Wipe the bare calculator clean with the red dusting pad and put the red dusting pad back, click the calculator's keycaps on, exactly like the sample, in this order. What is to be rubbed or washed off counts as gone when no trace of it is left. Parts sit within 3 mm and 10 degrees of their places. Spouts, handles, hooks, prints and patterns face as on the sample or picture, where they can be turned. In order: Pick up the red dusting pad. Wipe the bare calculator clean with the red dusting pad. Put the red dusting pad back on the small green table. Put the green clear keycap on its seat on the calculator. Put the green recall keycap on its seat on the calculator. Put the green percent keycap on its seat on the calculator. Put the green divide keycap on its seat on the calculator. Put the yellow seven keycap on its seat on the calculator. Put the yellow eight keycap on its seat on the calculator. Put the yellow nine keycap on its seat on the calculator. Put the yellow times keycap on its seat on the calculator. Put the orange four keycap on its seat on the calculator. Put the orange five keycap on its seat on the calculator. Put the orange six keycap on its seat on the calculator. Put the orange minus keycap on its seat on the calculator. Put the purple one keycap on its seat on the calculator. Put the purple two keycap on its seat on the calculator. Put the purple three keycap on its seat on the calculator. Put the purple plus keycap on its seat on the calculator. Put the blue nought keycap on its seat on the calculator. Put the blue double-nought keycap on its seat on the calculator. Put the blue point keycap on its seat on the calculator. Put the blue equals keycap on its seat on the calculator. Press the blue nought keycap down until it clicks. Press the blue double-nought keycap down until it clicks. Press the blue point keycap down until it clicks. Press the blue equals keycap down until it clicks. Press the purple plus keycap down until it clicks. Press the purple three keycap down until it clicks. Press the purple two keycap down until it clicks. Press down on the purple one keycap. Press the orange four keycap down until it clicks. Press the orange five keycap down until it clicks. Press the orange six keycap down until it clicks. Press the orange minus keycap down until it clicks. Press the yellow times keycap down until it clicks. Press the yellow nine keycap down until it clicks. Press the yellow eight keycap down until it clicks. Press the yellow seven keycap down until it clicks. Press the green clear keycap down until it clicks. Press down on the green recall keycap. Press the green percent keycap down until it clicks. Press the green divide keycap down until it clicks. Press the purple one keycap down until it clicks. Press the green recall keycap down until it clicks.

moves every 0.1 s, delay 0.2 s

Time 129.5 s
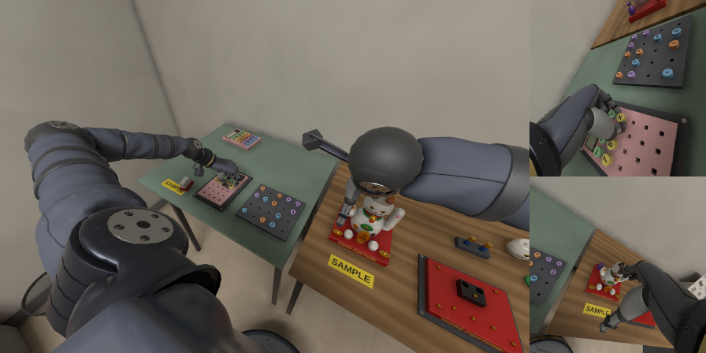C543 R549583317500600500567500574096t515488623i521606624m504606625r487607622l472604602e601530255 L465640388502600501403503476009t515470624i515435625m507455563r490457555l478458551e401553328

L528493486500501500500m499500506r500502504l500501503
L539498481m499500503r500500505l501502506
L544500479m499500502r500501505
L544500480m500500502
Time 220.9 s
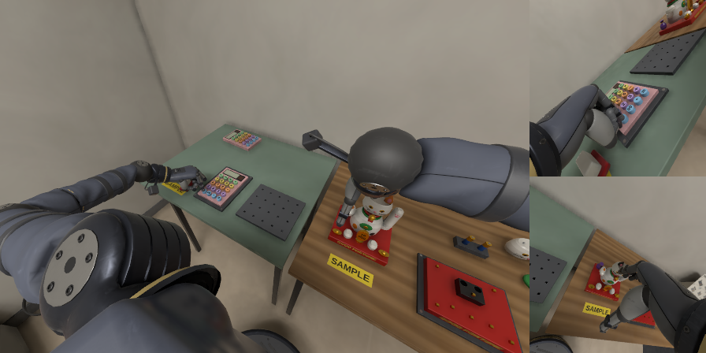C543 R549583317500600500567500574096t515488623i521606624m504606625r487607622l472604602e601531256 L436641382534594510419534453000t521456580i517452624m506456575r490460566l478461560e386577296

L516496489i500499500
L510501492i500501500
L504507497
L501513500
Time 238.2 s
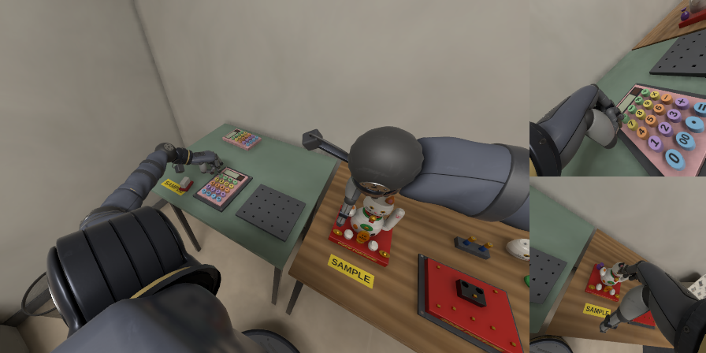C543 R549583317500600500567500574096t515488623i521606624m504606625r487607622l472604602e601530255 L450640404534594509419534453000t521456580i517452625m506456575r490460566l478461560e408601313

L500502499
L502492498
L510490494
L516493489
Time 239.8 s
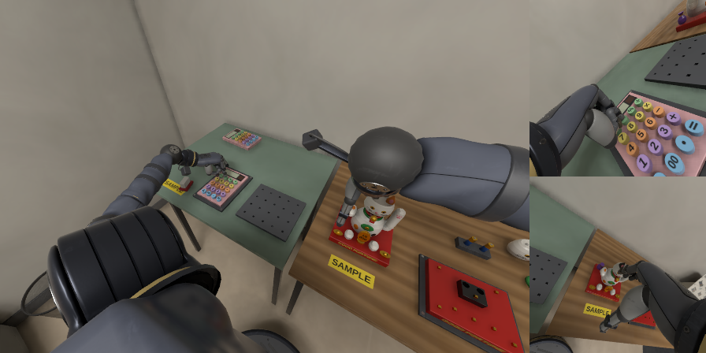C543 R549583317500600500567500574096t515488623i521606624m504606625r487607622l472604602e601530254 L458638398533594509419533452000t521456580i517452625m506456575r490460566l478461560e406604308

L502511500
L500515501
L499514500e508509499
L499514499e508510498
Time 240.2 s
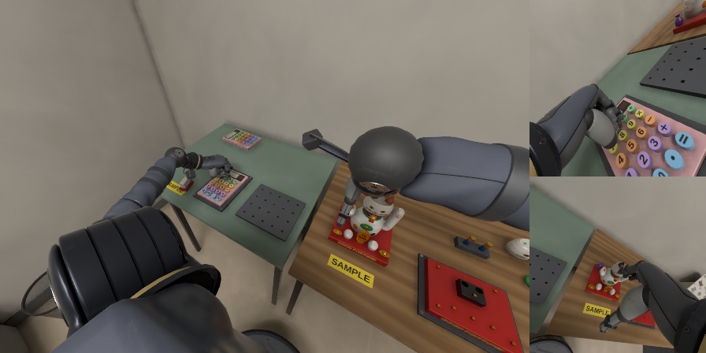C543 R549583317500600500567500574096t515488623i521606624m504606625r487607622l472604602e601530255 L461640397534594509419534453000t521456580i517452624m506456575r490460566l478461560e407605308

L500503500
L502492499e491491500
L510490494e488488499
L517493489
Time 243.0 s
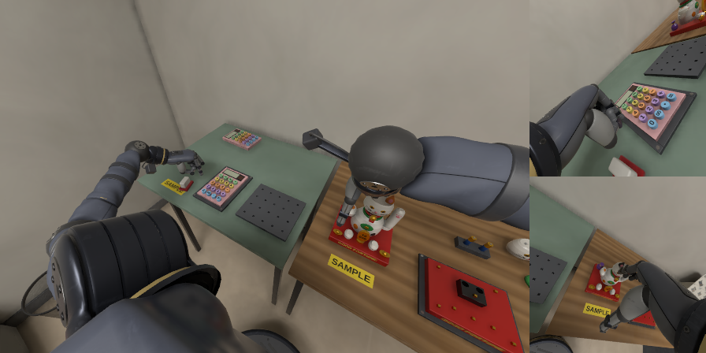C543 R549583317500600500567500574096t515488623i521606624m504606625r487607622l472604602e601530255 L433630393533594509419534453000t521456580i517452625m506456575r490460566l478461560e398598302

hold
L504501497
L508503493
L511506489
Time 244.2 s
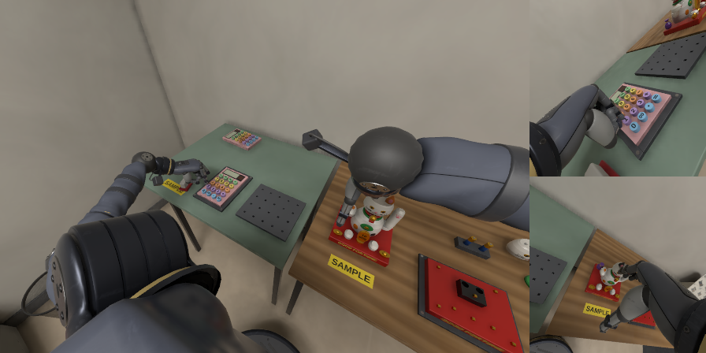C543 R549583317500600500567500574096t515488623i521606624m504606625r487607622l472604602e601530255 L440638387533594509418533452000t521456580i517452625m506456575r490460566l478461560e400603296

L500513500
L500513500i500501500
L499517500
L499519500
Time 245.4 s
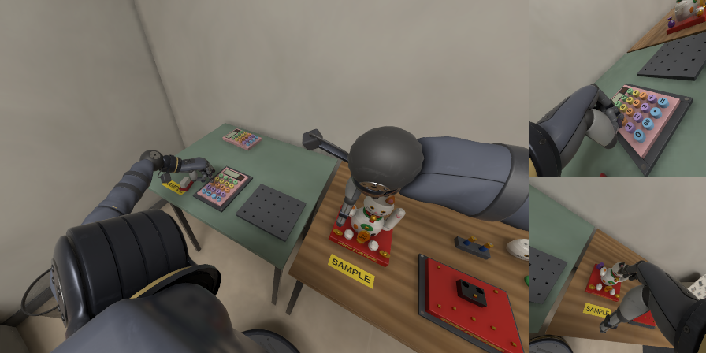C543 R549583317500600500567500574096t515488623i521606624m504606625r487607622l472604602e601530255 L446638393533594509418533453000t521456580i517451625m506456575r490460566l478461560e401602302

L521500518e512501519
L514501512
L507504505
L502509501
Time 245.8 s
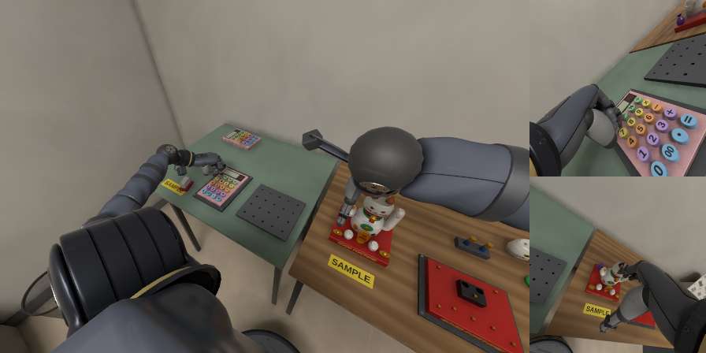C543 R549583317500600500567500574096t515488623i521606624m504606625r487607622l472604602e601530255 L455638400533594509418533453000t521456580i517453624m506456575r490460566l478461560e406602309

L500513500
L500513500
L499517499i500498501e507510499
L499518499e507510498
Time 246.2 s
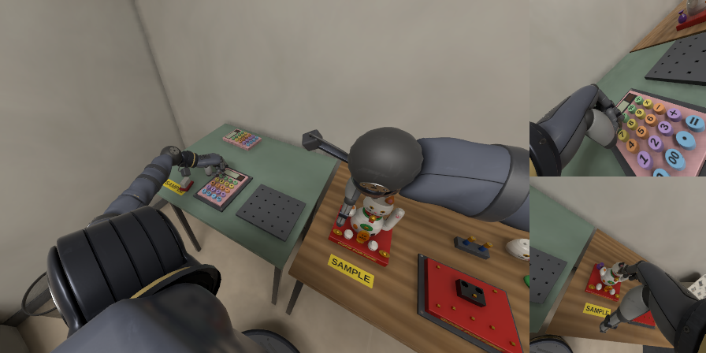C543 R549583317500600500567500574096t515488623i521606624m504606625r487607622l472604602e601531256 L456641402534594510419534453000t521456580i518454624m506456575r490460566l478461560e407603311

L500519500i500497501
Li499497501
hold
hold
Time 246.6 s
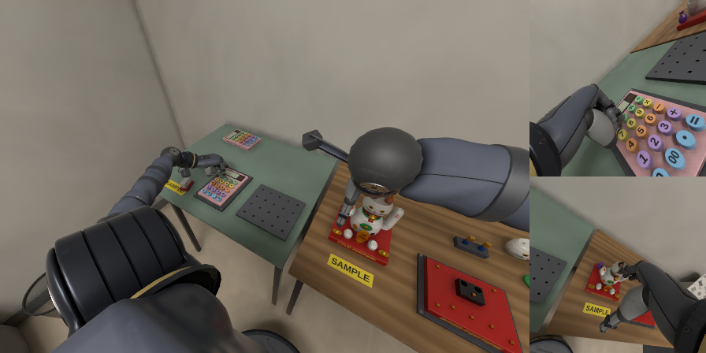C543 R549583318500600500567500574096t515488623i521606624m504606625r487607622l472604602e601531257 L455641402534593511419535453000t521456580i518454624m506456575r490460566l478461560e409605312

Li499496501
L499517499i499495502
L500505499
L499492499
L494483498
L486478495i500501500
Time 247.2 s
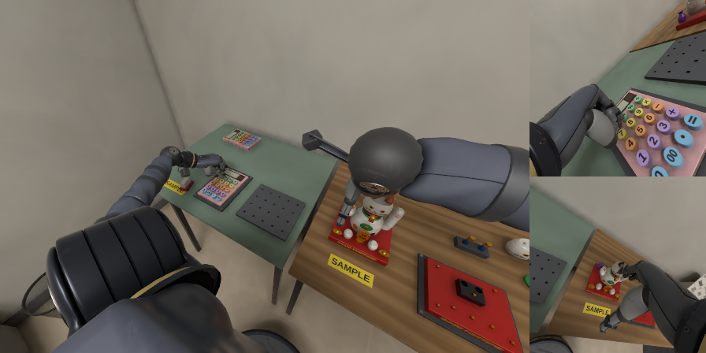C543 R549583317500600500567500574096t515488623i521606624m504606625r487607622l472604602e601530255 L455640400533594509419533452000t521456580i517450625m506456575r490460566l478461560e407604310

L471481489i500502499
L459485486i500503499
L460492487
L468497490
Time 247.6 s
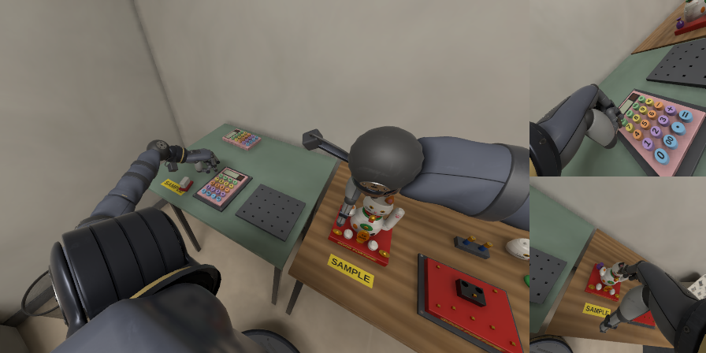C543 R549583317500600500567500574096t515488623i521606624m504606625r487607622l472604602e601530255 L443631397533594509419533452000t521456580i517453624m506456575r490460566l478461560e402600306

L479499493
L489499496
hold
L499500500
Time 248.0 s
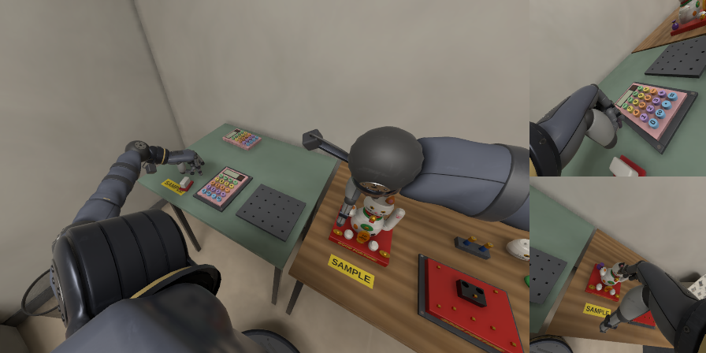C543 R549583317500600500567500574096t515488623i521606624m504606625r487607622l472604602e601530255 L433630393533594509419533453000t521456580i517454624m506456575r490460566l478461560e400599302

hold
hold
hold
L497489498e499500499
L493476496e496496498
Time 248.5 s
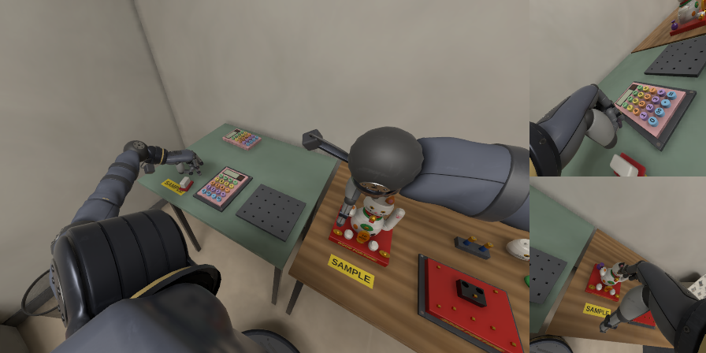C543 R549583317500600500567500574096t515488623i521606624m504606625r487607622l472604602e601530255 L433630393533594509418533453000t521456580i517454624m506456575r490460566l478461560e399599302

L490465493
L488458492
L489461493
L492470495
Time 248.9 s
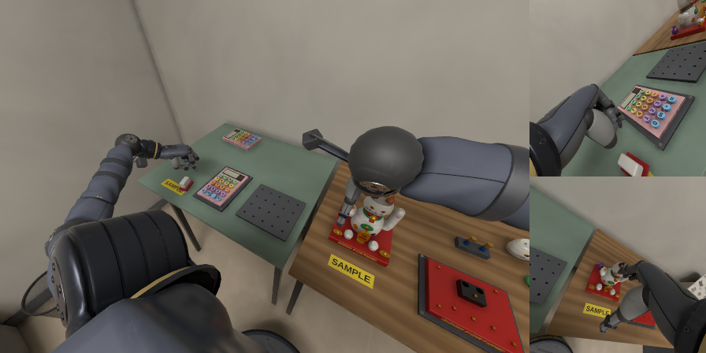C543 R549583317500600500567500574096t515488623i521606624m504606625r487607622l472604602e601530255 L429619391533594509419533452000t521456580i517454624m506456575r490460566l478461560e396595301

L496484497
hold
L500500500
hold
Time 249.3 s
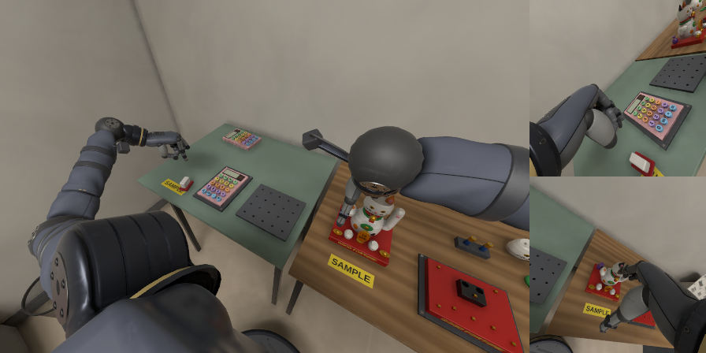C543 R549583317500600500567500574096t515488623i521606624m504606625r487607622l472604602e601530255 L426608389533594509419533452000t521456580i517454624m506456575r490460566l478461560e395592301

Li500498501
Lt500499507i499490503m500500504
Lt498507527i497471505m499498520r500501513l501502505
Lt496530542i501459503m498478542r499492537l500500526
Lt494553535i503453498m498445545r498456554l497475546
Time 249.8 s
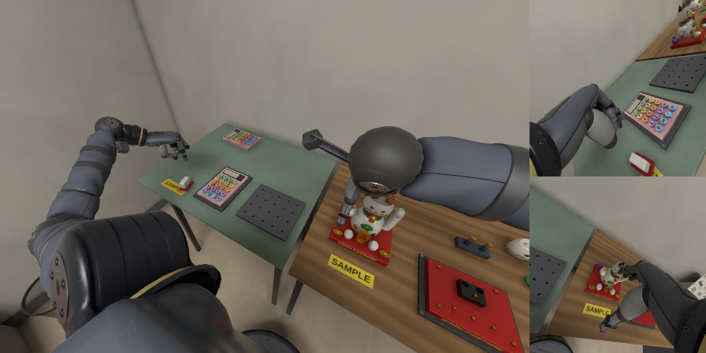C543 R549583317500600500567500574096t515488623i521606624m504606625r487607622l472604602e601530255 L426608389533594509418533453000t521455584i517448626m506457577r490460567l478461560e395592301

Lt496548518i503470497m499446530r498439543l493445541
Lt498530502i502479495r499447519l493440519
Lt500512498i503491497m500481500r500469500l497456497
Lt500505499r500486497l501483494
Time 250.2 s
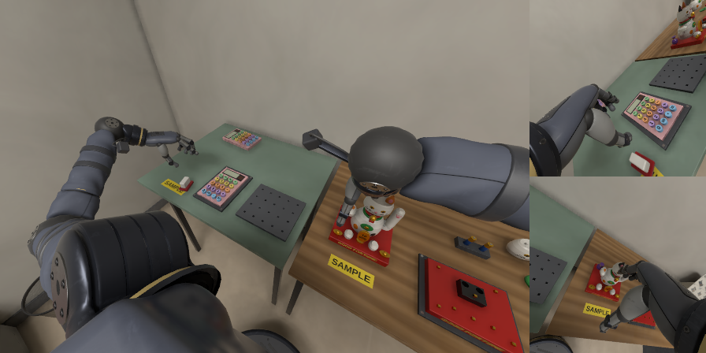C543 R549583317500600500567500574096t515488623i521606624m504606625r487607622l472604602e601530255 L426608389533594509418533453086t515505625i519401626m504406626r488414624l473427610e395592301

Ll501492496
Ll500496498
Lr500499500
hold
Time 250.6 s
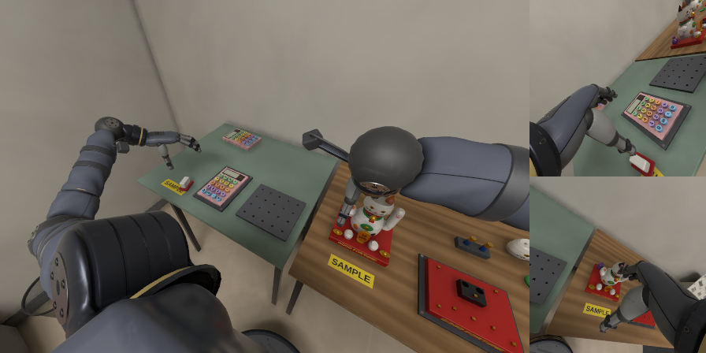C543 R549583317500600500567500574096t515488623i521606624m504606625r487607622l472604602e601530255 L426608389533594509418533453096t515512623i521394624m504394625r488394621l472398603e395592301

hold
hold
hold
hold
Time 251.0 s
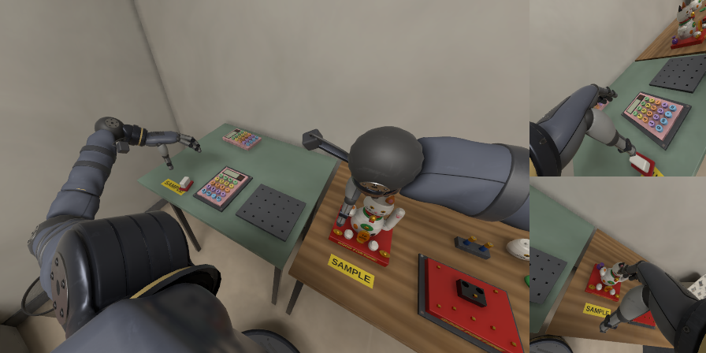C543 R549583317500600500567500574096t515488623i521606624m504606625r487607622l472604602e601530255 L426608389533594509418533453096t515512623i521394624m504394625r488393621l472396602e395592301

hold
hold
hold
hold
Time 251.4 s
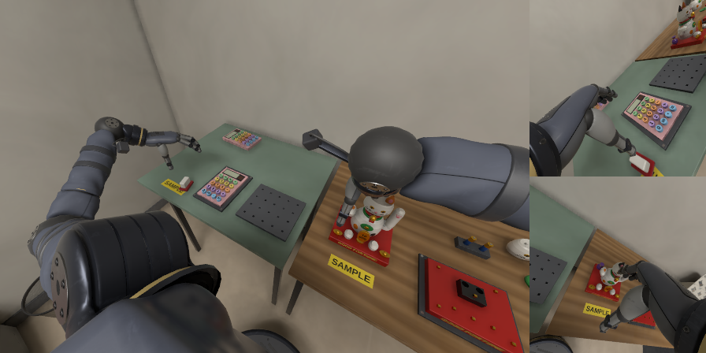C543 R549583317500600500567500574096t515488623i521606624m504606625r487607622l472604602e601530255 L426608389533594509418533452096t515512623i521394624m504394625r488393621l472396602e395592301

done
